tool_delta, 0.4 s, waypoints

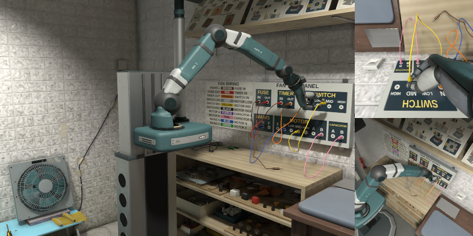R 659 136 1459, 98 19 1, -18 95 26, 1, tips 15 35 124, 16 58 125, 7 45 63. Base. Camera 457, 0 14 99, 100 1 0

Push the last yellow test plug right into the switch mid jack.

R485518524494497495499t501507498i501493498m500500501 B500500500
